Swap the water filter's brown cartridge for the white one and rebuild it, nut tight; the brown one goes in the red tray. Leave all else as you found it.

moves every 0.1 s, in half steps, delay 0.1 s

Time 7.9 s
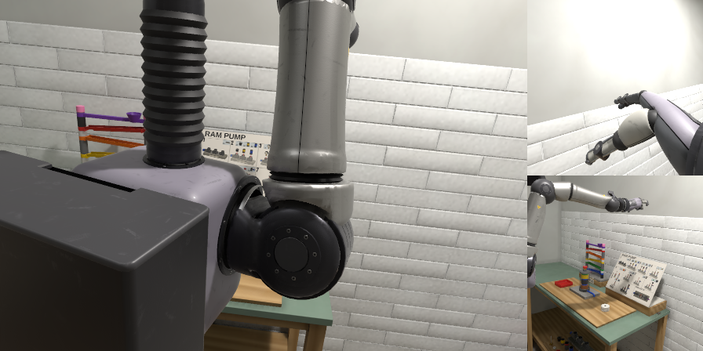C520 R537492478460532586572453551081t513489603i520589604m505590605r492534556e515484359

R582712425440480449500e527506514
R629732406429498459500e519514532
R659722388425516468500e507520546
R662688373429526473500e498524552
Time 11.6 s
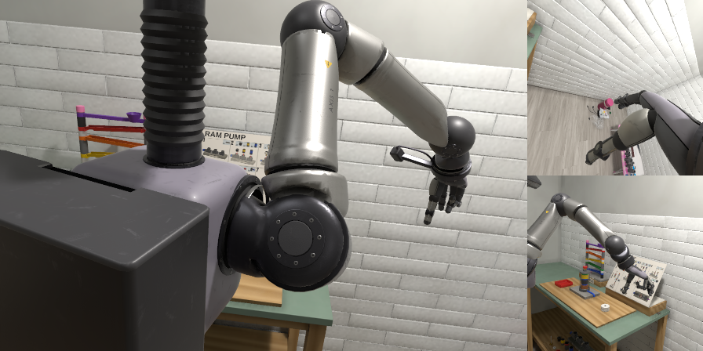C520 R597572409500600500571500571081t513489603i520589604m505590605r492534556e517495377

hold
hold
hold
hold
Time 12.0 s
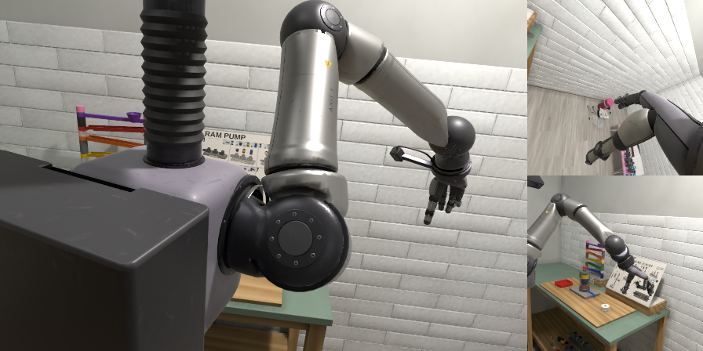C520 R597571409500600500571500571081t513489603i520589604m505590605r492534556e517495377

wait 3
Re504496493
Re511486481
Re518480471
hold
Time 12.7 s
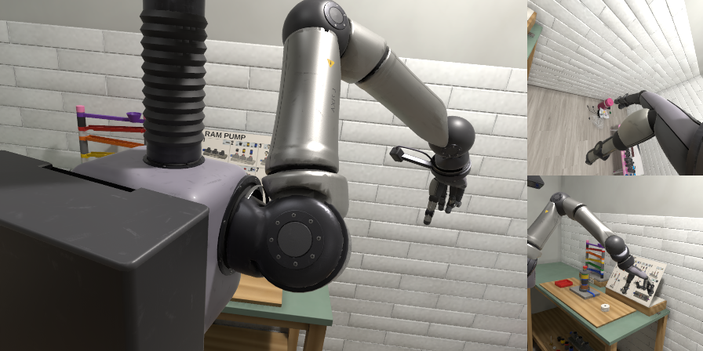C520 R597572409500600500571500571081t513489603i520589604m505590605r492534556e518494376

hold
hold
hold
B500503504
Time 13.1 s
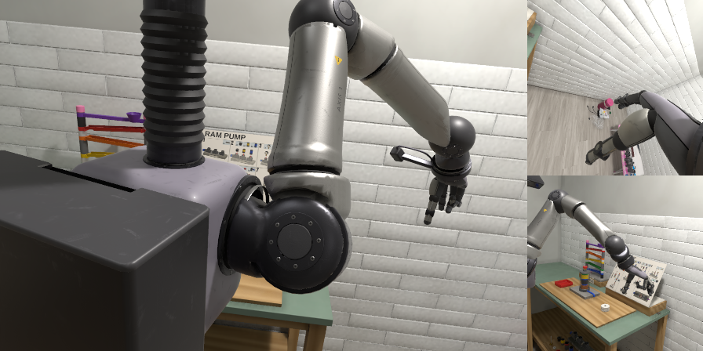C520 R597571409500600500571500571081t513489603i520589604m505590605r492534556e520492373

B501509512
B502518524
B503528536
B503536547
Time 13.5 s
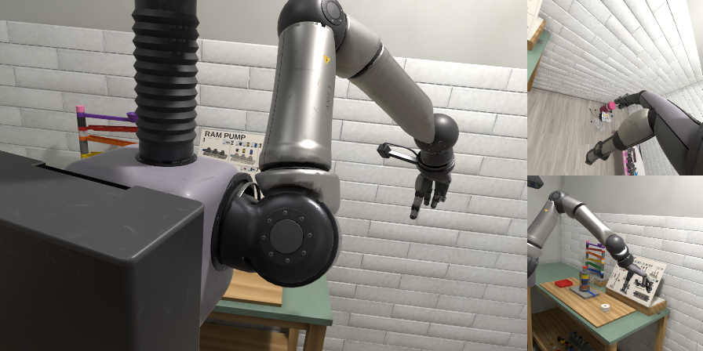C520 R589572417500600500567500574081t513489603i520589604m505590605r492534556e515492376

B503543556
B503549564
B503554570
B503558575
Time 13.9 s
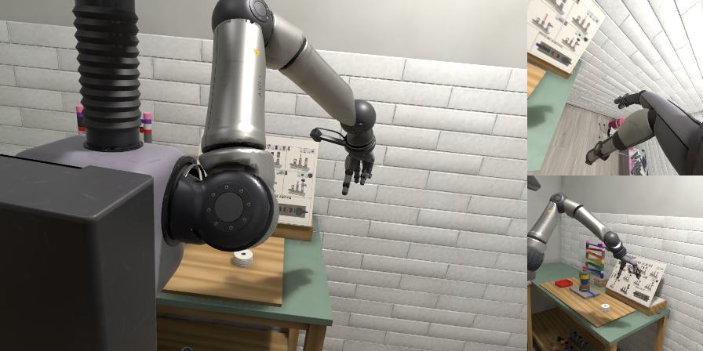C520 R555572444500600500554500584081t513489603i520589604m505590605r492534556e491492390

B503560579
B503562581
B503561580
B503560578
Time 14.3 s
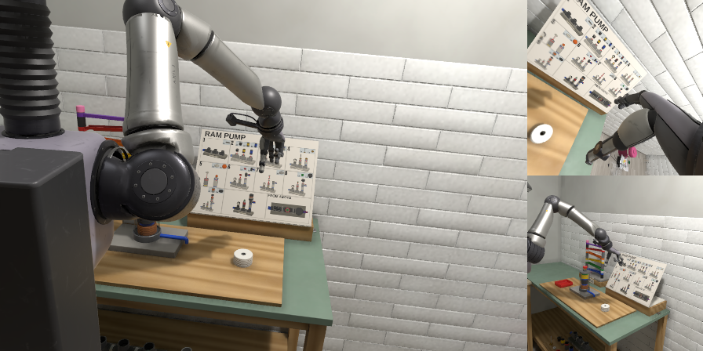C520 R503572470500600500533500594081t513489603i520589604m505590605r492534556e454492402

B503557575
B503553569
B503547562
B503540554
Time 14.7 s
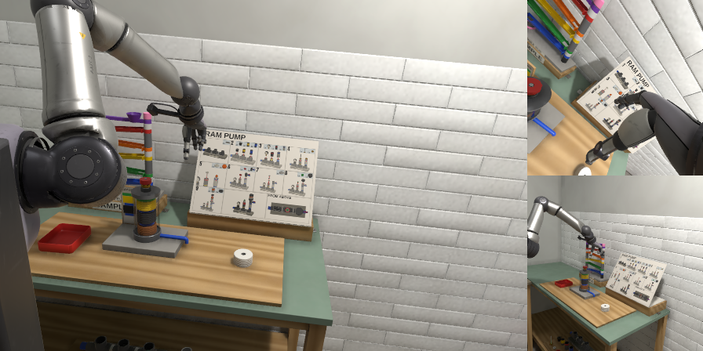C520 R451571482500600500512500599081t513489603i520589604m505590605r492534556e417492406

B503533544
B503525533
B502517522
B501508511
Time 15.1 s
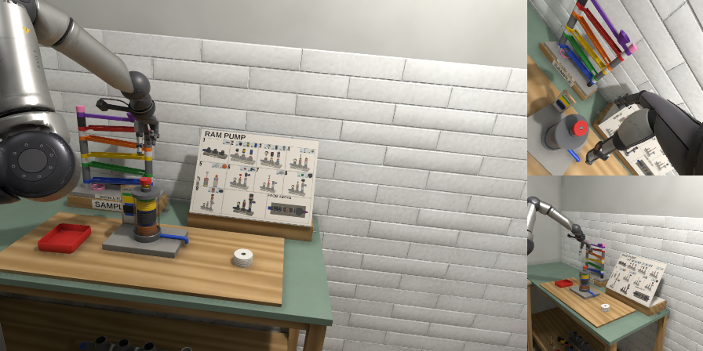C520 R422571484500600500500500600081t513489603i520589604m505590605r492534556e394492404

hold
hold
hold
hold
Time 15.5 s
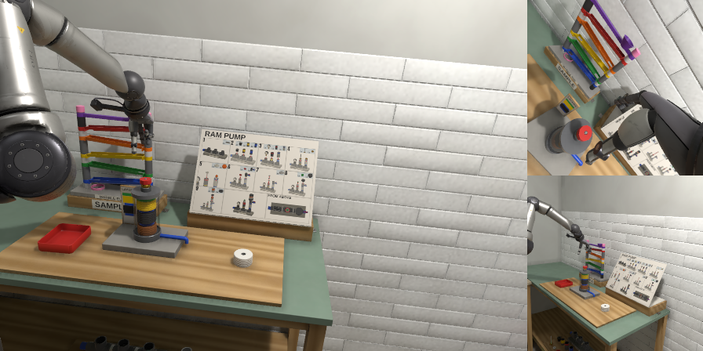C520 R420572484500600500499500600081t513489603i520589604m505590605r492534556e391492404

hold
R499518498500492500500t500506501i500491501m500493500
R506540500500484500500t500512501i500485501m500488500
R513564503500474500500t500512501i500487500m500488500
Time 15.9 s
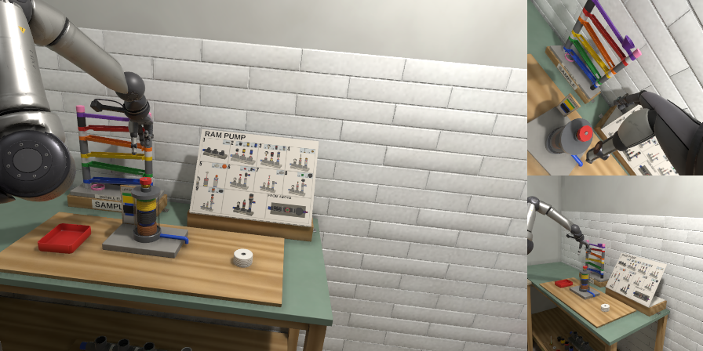C520 R420573484500600500496500600079t513493604i520583605m505586605r492534556e392492404

R516574504500470500500t500512500i500489500m500488500
R513568503500474500500t500512500i500495500m500488500
R508550500500480500500t500506500i500495500m500495500
R502528499t500506500i500496500m500495500
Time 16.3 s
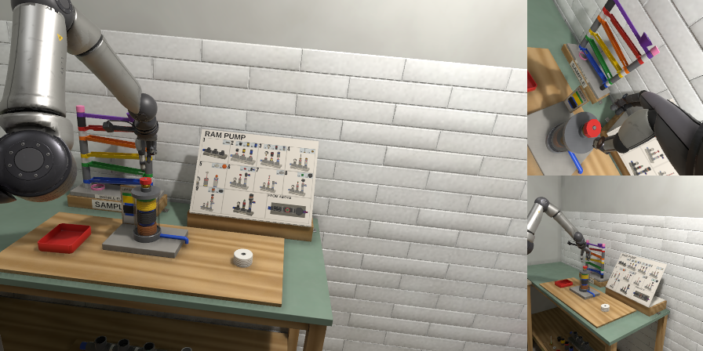C520 R422585485500600500480500598050t513508605i520571605m505570605r492534556e405492412

R499512498499494498500t500505500
Rt501519497i499491499m500491498r500500498
R499498498500498500500t500504500i500497500m500497500r500500499
R499498498t500497500i500501500m500501500r500500501
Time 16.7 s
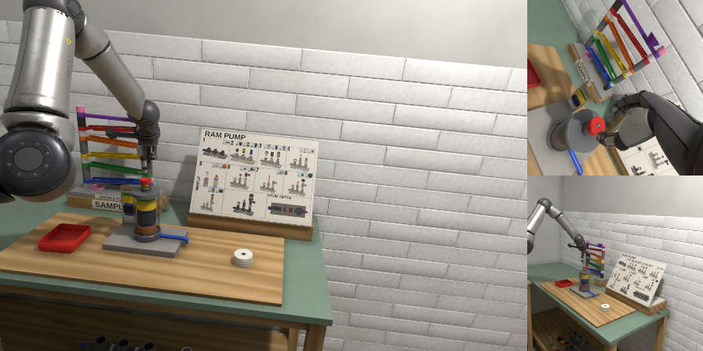C520 R423588485501600500476501597032t513519604i519564605m505564604r492534555e408493414

Rm500503501r500500501
hold
hold
Rt500499500
R498502499
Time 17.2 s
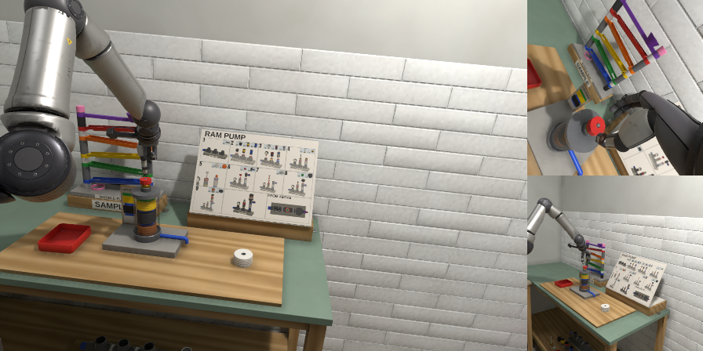C520 R423588485500600500476500597041t513513604i520566605m505567605r492534556e409493414

R497518497e517504508
R495538497
R497546497
R498540499
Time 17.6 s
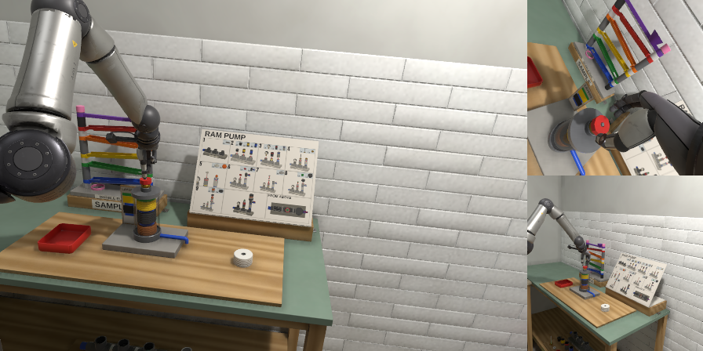C520 R422592485500600500476500597042t513512604i520566605m505567605r492534556e411494416

R499524498
R498508499502500499500
hold
Rt500504500i500496500m500496500
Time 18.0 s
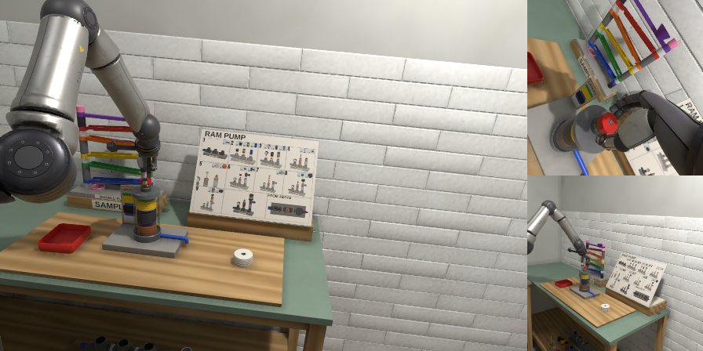C520 R422597485500600500476500597042t513512604i520566605m505567605r492534556e412496419

R498500499t500512500i500488500m500488500
Rt500512500m500488500
Rt500503500i500497500m500497500
Rt501510498i500498499m500497498r500500499
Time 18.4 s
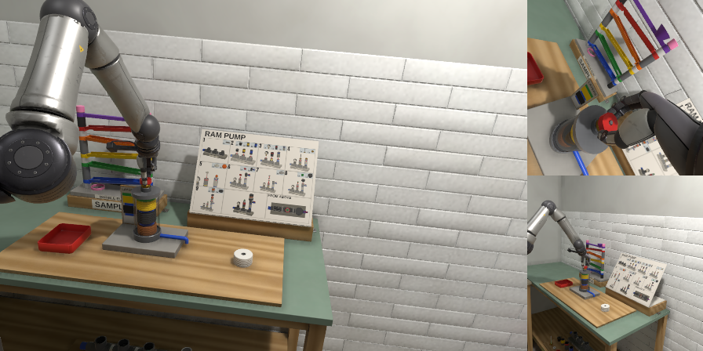C520 R422597485500600500476500597029t513518605i520559606m505559606r492534555e412496419

Rt502521494i499493498m500492496r500500497
Rt503527490i499488496m500488494
Rt502526491
Rt501520494i499489497m499489496r500500498
Rt500519494i498490498m499489497r500500498
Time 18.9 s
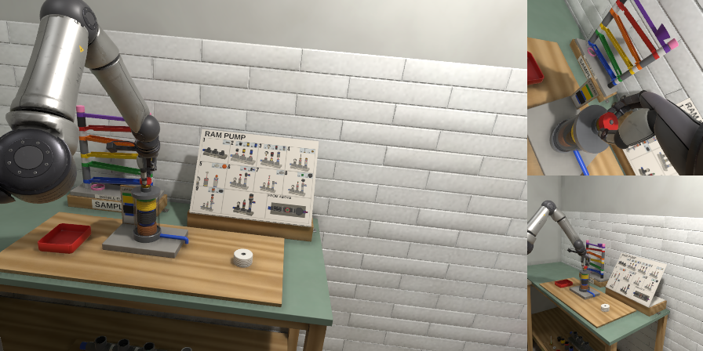C520 R422597485500600500476500597026t514520604i520558605m506559605r492534553e412496419

Rr500500498
Rm500490497r500500498
hold
Ri499491498r500501498
R499498498
R501498498
Rr500501498
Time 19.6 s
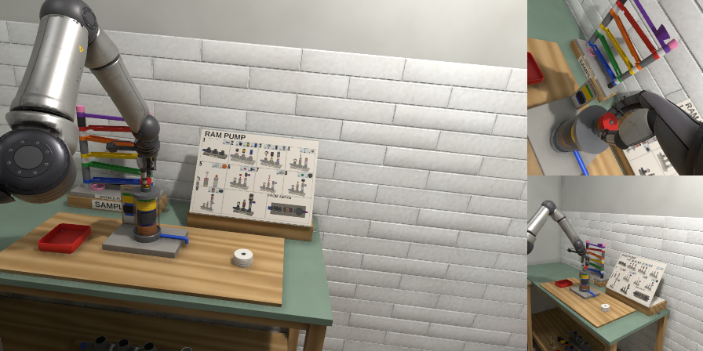C520 R422597485500600500476500597026t513520604i520558605m505559605r492535548e412496419

hold
Rt501521493i499490497m500489496
Rt501524493i499488497m500488496
Rt501526491i499487496m500487495r500501500
R499500498500496500500t501528490i498486496m500486495
R499502498500490500500
R499504498500482500500
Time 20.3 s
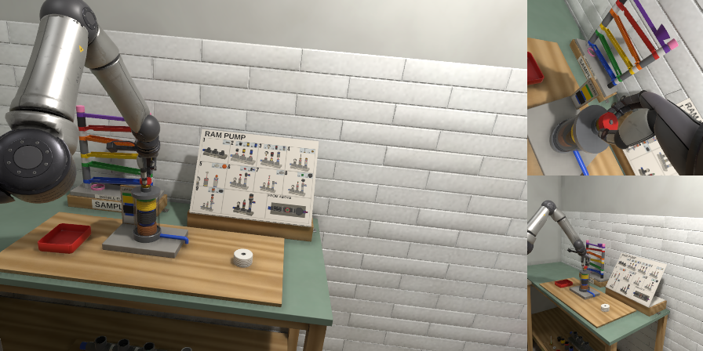C520 R422597485500600500476500597026t513520604i520558605m505559605r492536547e412496419

R499504498500476500500
R499504498500468500500
R499504498499464498500
R500504500499460498500
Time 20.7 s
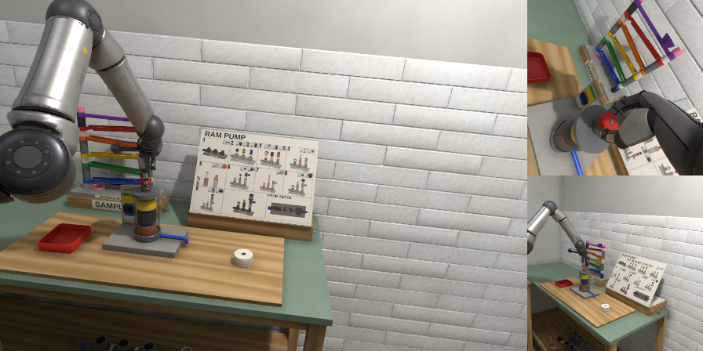C520 R422597485500600501463499593026t513520604i520558605m506559605r492536547e415497420

R500504500500458500500
R500504500498454501500
R500502500498450501500e523516517
R500502500498446499500
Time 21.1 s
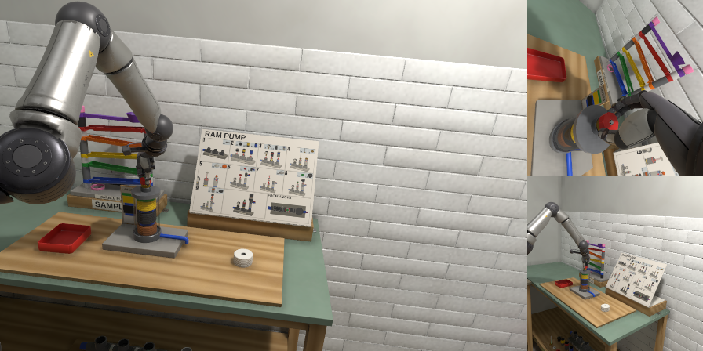C520 R422597485500600501441499581026t513520604i520558605m506559605r492537547e418499422

R499498498500440500500
R499498498500448500500
R499498498500466500500
hold
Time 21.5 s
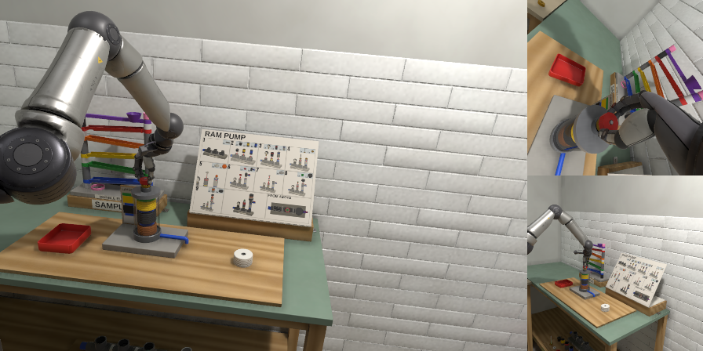C520 R423597485500600500418500557026t513520604i520558605m506559605r492537547e421502425

hold
Rt501524492i499488497m499488496
Rt500519494i499491498m499490497
R498498501500476500500t500517495i499492498m499491497
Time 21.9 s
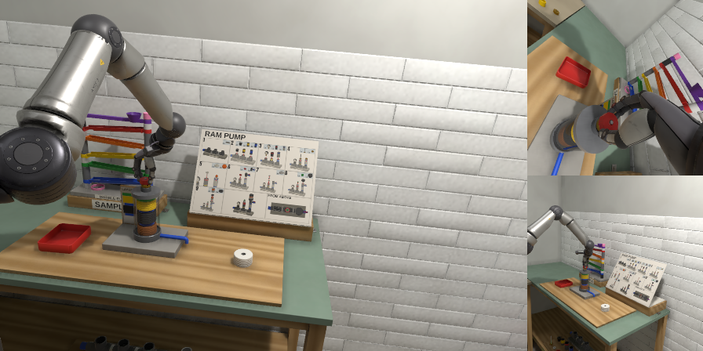C520 R423597485500600500414500551026t513520604i520558605m506559605r492536547e421503426

R498498501500434500500t500515496i499493498m500492497
R498498501500396500500t499514496
R498500501500374500500t500516496m500492498e516566545
R498498501500368500500t500517496
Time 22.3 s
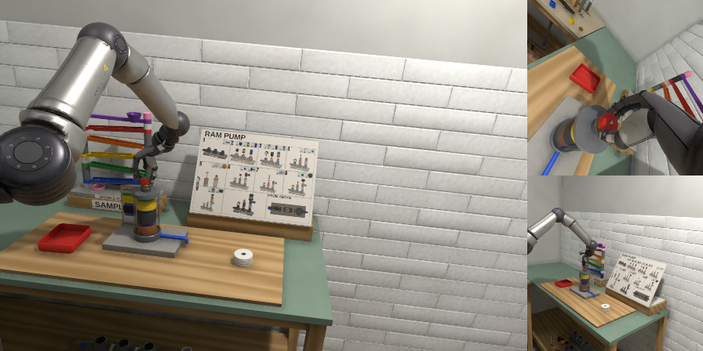C520 R423597485500600500402500522026t513519604i520558605m505559605r492537547e422508430

R500498500500368500500t500518495i499492498
R500498500499368498500i499493498m500492497e472578543
R498498499499368498500e453572535
R498498499499368498500t499516496e435566527
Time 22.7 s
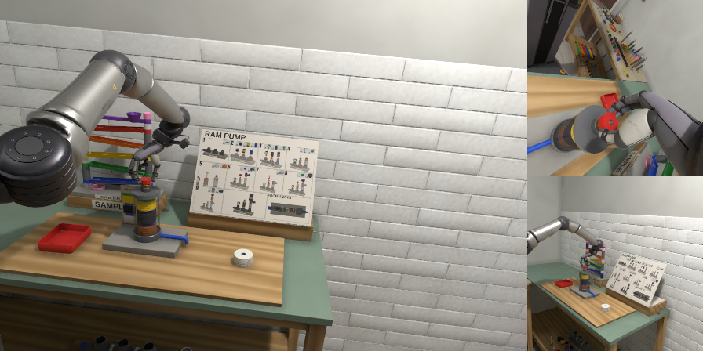C520 R423597485500600501416500445026t513520604i520559605m505559606r492537547e422520437

R498498499498368501500e422558516
R498498499498368501500e405544502
R495500497500368500500t500513497i499494499m500492498e386532491
R497500497500368500500t500512497m500493498e371524474
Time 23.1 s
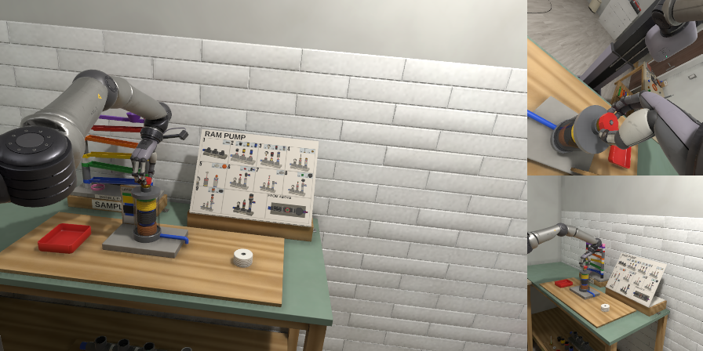C520 R423597485500600500482500402026t512520604i520558605m505559605r492537547e409530441

R497498497500370500500t500514497e367518458
R497498497500370500500t500516496i499493499m500492498
R497498497500368500500
R499498496499390498500t500508498i499496499m500496499
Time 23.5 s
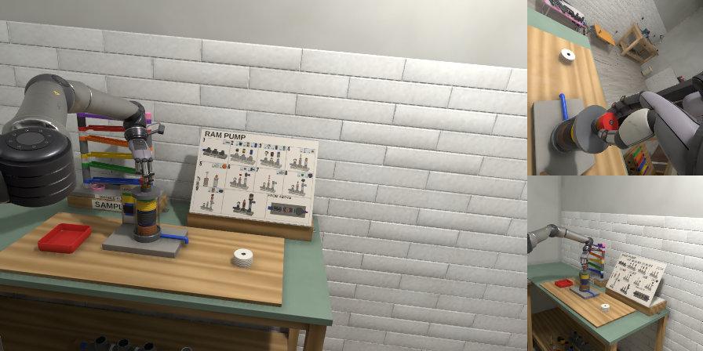C520 R423597485500600500558500418027t513519604i520558605m505559605r492537547e387533435

R499498496499428498500t500499500i500500499m500499500
Rt500498500i500501500m500501500
R499498498500494500500t499497500i500503500m500503500
R499500498502532501500t499497500i500504500m500504500
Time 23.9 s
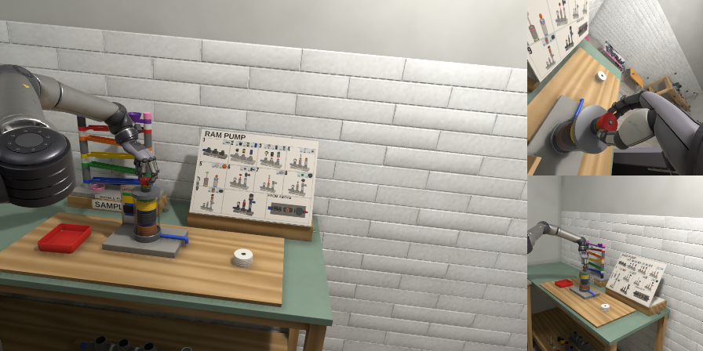C520 R423596485500600500590499457030t514517605i520560605m505560606r492537547e376529427

R499500498502580501500t499496500i500504500m500505500r500499502
R499500498502620501500t499497500i500503500r500499504
R501500498500640500500r500499504
R501498498498646501500r500499505
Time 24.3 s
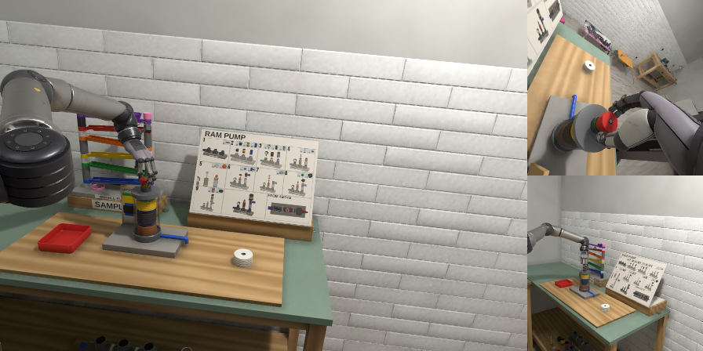C520 R422597485500600501568501427038t513514605i520564605m506565606r492536549e383533433

R501498496498648501500i500501500r500499504
R501496496501648502500r500499504
R499496496501646502500e573472512
R497496497501646502500
